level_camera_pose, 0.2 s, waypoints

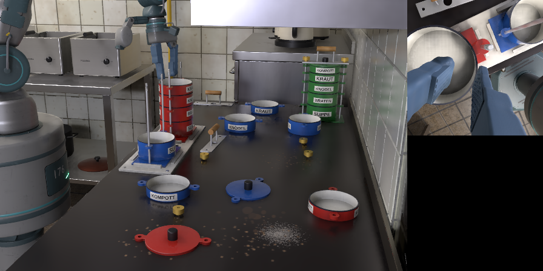R -130 291 1476, 11 98 -16, -81 0 -59, 27. Base. Camera 505, 0 32 95, 100 0 0
R468573619511598484419500441027 B500500500

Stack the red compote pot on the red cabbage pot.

R476570619513597480419499441027
